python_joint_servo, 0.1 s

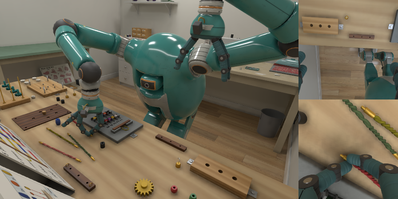R joints 134 40 -103 96 104 -70 130, 500 -9 15, 5 -6 -100, 63 -78 8, 41, tips 0 -3 142, 12 6 144, -12 104 128. L joints 164 103 -91 118 -52 115 -35, 340 322 294, 0 0 -100, 0 -100 0, 126, tips 0 75 145, 12 -74 147, -12 -74 147. Torso joints 356. Base. Camera 851 517 434, -73 -54 -42, -60 80 4
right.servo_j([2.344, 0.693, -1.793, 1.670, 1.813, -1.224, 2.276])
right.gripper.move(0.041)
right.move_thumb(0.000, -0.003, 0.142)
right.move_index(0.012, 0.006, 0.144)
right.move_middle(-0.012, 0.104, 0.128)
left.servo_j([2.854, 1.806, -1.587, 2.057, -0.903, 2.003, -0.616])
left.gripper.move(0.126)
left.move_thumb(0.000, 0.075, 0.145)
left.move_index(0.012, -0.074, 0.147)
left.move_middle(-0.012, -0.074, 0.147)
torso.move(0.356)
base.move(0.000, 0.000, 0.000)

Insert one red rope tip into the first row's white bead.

right.gripper.move(0.026)
right.move_thumb(0.000, 0.014, 0.130)
right.move_index(0.012, -0.010, 0.137)
right.move_middle(-0.012, 0.103, 0.128)
